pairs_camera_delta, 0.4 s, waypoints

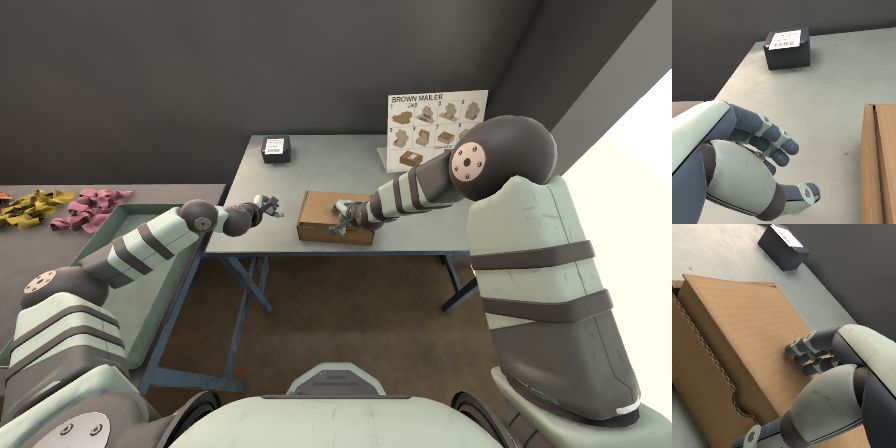R 7 -5 704, -21 53 82, -26 -84 48, 81, tips 12 -2 105, 17 90 103, 2 94 104, -11 90 102. L -183 -43 701, 52 21 83, 54 67 -51, 27, tips 13 -19 105, 18 -59 105, 4 -59 106, -11 -59 103. Base. Head 0 52. Camera 1433, 0 -61 -79

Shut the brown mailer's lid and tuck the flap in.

R: position x=+0 y=+11 z=+10 rotation rx=-2.6 ry=-0.4 rz=-0.2 thumb thumb_x=+1 thumb_y=-8 thumb_z=-2 index index_x=+1 index_y=+0 index_z=+1 middle middle_x=+1 middle_y=-7 middle_z=+2 ring ring_x=+0 ring_y=+1 ring_z=+1 | L: position x=-44 y=-6 z=-18 rotation rx=-0.1 ry=+0.0 rz=+0.0 grip=-1 thumb thumb_x=+0 thumb_y=+0 thumb_z=+0 index index_x=+0 index_y=+0 index_z=+0 | base forward=+0 left=+0 turn_left=+0.0
